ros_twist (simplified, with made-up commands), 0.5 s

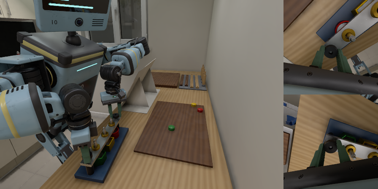R 356 -350 101, 0 0 -100, -58 81 0, 30. L 335 -89 101, 0 0 -100, -78 -63 0, 30. Base. Camera 650 -664 478, -27 88 -39, 96 29 -3

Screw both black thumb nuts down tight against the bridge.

right_twist: {linear: {x: -0.001, y: 0.001, z: 0.000}, angular: {x: -0.02, y: 0.00, z: -2.02}}
right_gripper: {position: 0.020}
left_twist: {linear: {x: -0.001, y: 0.000, z: 0.000}, angular: {x: 0.00, y: 0.00, z: -2.03}}
left_gripper: {position: 0.021}
cmd_vel: {linear: {x: 0.000, y: 0.000}, angular: {z: 0.000}}
